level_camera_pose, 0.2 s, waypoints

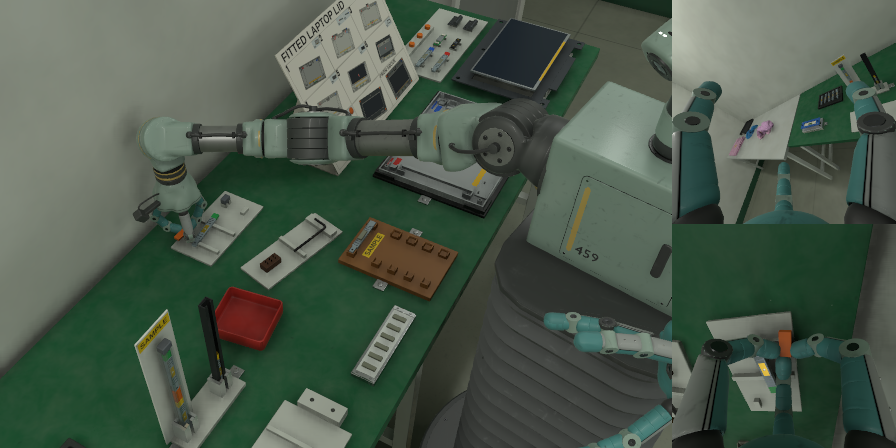R -298 1114 1056, 6 100 -5, -39 7 92, 9, tips 0 -13 132, 13 9 132, -8 4 132. L 234 626 408, -99 11 2, 5 28 96, 142, tips 0 82 147, 71 -41 147, -71 -41 147. Base. Camera 1881, 0 72 70, 100 0 0
R426778514506600495461507592009t500500500i500500500m500500500 L558657352401511502505528596142t500500500i500500500m500500500 B500500500

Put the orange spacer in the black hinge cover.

R426777514506600495461507592005t500501499i497498499m501500499
